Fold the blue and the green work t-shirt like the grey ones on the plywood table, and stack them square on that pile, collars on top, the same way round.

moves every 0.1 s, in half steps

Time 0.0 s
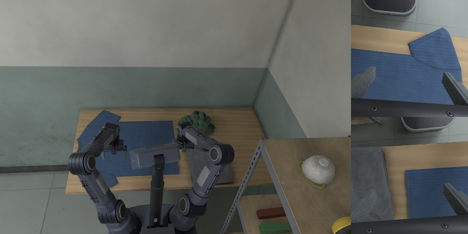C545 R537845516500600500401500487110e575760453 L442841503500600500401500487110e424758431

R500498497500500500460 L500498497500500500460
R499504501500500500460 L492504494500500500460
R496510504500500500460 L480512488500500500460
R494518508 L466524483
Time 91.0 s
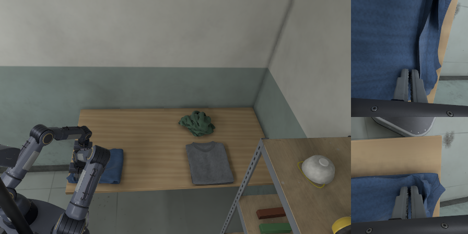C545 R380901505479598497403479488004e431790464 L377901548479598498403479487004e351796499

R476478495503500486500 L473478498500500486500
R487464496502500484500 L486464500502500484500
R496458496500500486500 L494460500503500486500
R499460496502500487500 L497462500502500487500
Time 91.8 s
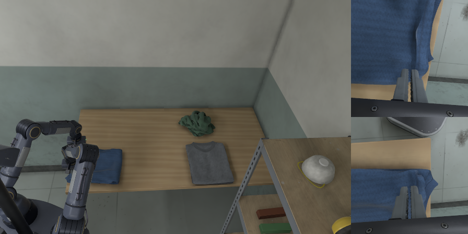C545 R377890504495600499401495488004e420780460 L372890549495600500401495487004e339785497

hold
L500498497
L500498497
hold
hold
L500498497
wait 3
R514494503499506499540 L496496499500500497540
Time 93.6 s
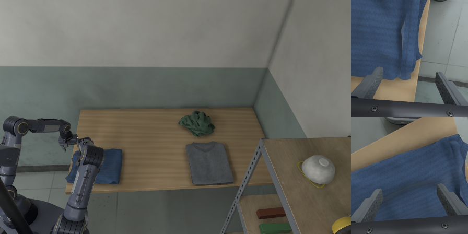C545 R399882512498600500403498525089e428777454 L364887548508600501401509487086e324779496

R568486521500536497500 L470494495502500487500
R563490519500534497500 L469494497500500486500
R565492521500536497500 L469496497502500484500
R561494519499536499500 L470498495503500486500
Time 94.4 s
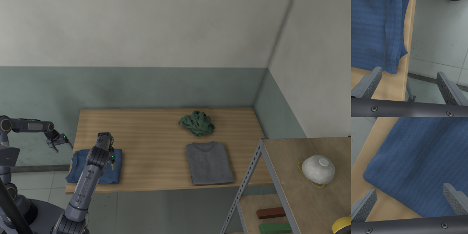C545 R428880522501600500432501573109e434780455 L351886547530595504405530488090e304777495

R552502519500536500500 L476498495502500490500
R553506518501536499500 L479498495502500490500
R552508516501536499500 L476498495502500490500
R551508515500534500500 L476498495500500489500
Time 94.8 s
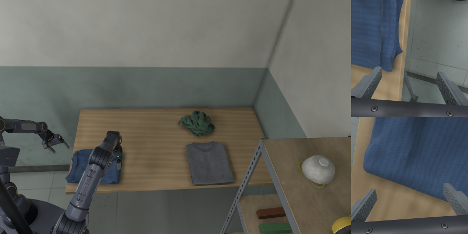C545 R439881526501600500454501589109e436784458 L346886547537593505408537489090e297777494

R552510516500536500500 L475500494502500487500
R552514516501536499500 L470500495502500484500
R548520515501534499500 L465498495502500482500
R539530512501528501500 L455500494503500475500
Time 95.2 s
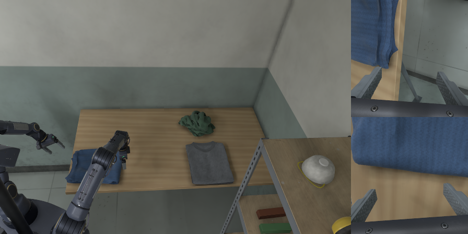C545 R450885530501600499478501598109e438789461 L340886546547588506413547489090e287779492

R527542507501518501500 L449502494503500469500
R513556502500510500500 L451506495503500469500
R503564500e510538519 L460508497505500470500
R497560497 L472510497505500476500
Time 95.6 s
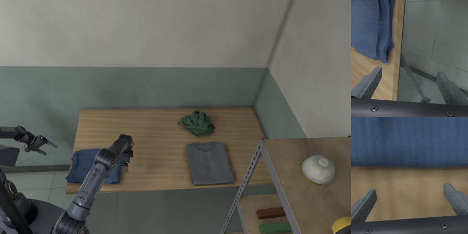C545 R453896531500600499487501599109e440797465 L330887545565575508425566490090e271787490

R497546497 L479508498503500483500
R497524497 L489502497502500490500
hold
hold
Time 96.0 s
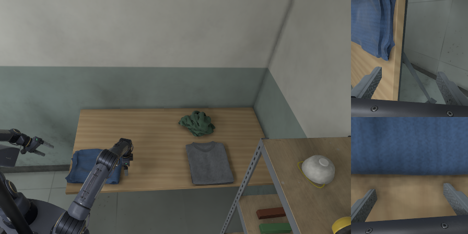C545 R453903531500600499487501599109e441800467 L326888545572569509431572491090e266791489

hold
hold
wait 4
R493498496
R485498496
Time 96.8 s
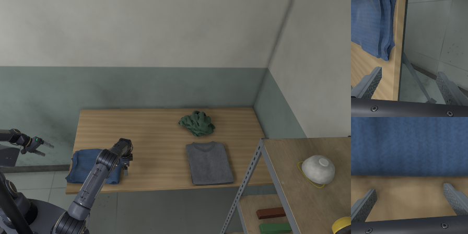C545 R452902531500600499487501599109e440800467 L327888545571569509431572491090e266791489

R475498497
R468498495
R463500491
R459500492
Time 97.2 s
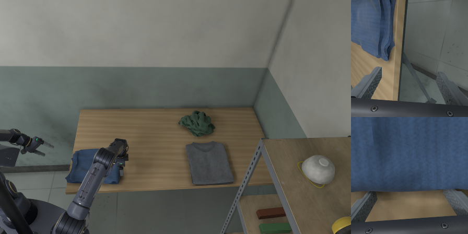C545 R444903530500600500487500599109e437798467 L327888545571569509431572491090e266791489

R456500492
R458498491
R462498492
R463500494
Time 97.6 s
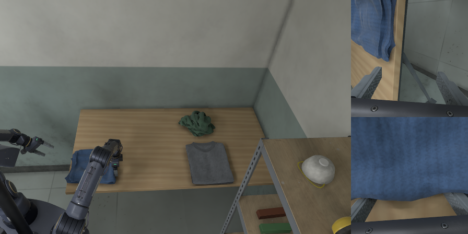C545 R436902529500600500487500599109e433795467 L327888545571569509431572491090e266791489

R472500494
R479500495
hold
R496500496
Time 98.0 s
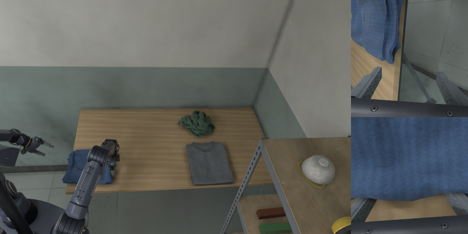C545 R432903528500600500487500599109e430794468 L327888545571569509431572491090e266791489

hold
R500498497
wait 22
R494498497
R486500497
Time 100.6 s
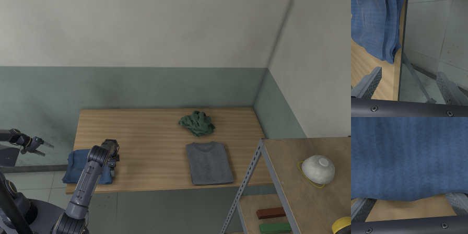C545 R431903528500600500487501599109e430794468 L327888545571569509431572491090e266791489

R477500497
R472500494
R469498494
R472498494
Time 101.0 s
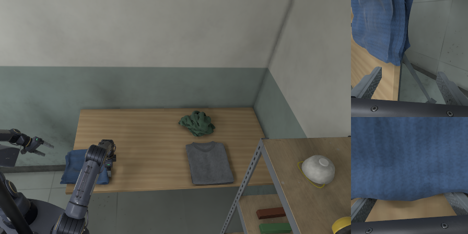C545 R426903528500600500487501599109e427793468 L327888545571569509431572491090e266791489

R476498495
R482500495
hold
hold
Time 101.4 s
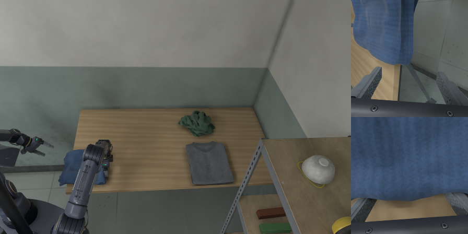C545 R422903527500600500487501599109e425792468 L327888545571569509431572491090e266791489

hold
hold
hold
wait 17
R514486497
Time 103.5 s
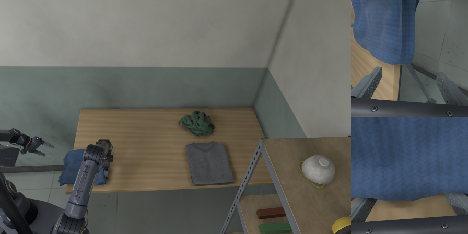C545 R422903527500600499487501599109e425792468 L327888545571569509431572491090e266791489

R525470498
R524448496501494499500
R514434492501488499500
R502434487500478500500
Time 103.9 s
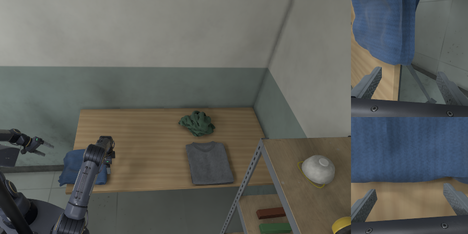C545 R426892526501600500481500598109e427787464 L327888545571569509431572491090e266791489

R495440486500470500500
R492450489500466500500
R490460490500464500500e514486480
R489470489499464501500
